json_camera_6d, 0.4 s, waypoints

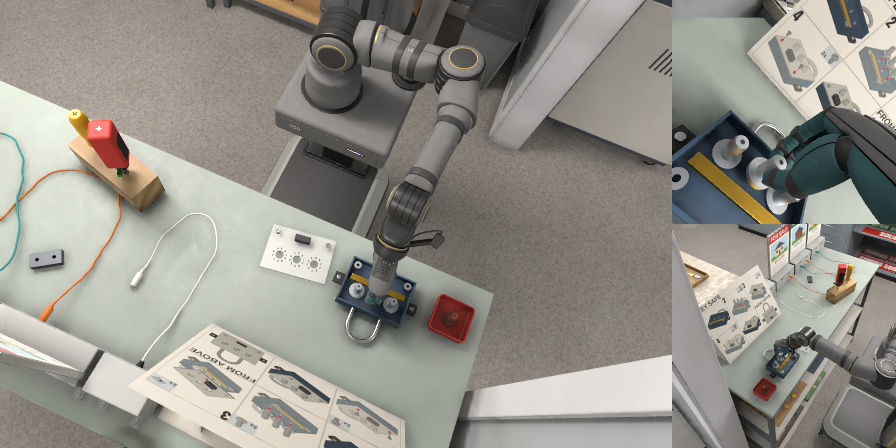R 80 137 961, -8 41 91, -38 83 -41, 7, tips 13 28 105, 18 50 106, 3 45 105. Base. Camera 990, 9 -38 -92
{"arm": {"position": [0.080, 0.137, 0.961], "rotation": [0.919, 0.383, -0.089, -0.384, 0.826, -0.412], "gripper": 0.007, "thumb": [0.013, 0.028, 0.105], "index": [0.018, 0.050, 0.106], "middle": [0.003, 0.045, 0.105]}, "base": [0.000, 0.000, 0.000]}

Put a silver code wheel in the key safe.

{"arm": {"position": [0.079, 0.140, 0.973], "rotation": [0.920, 0.379, -0.102, -0.384, 0.816, -0.433], "gripper": 0.000, "thumb": [0.015, 0.041, 0.101], "index": [0.017, 0.039, 0.102], "middle": [0.003, 0.044, 0.104]}, "base": [0.000, 0.000, 0.000]}
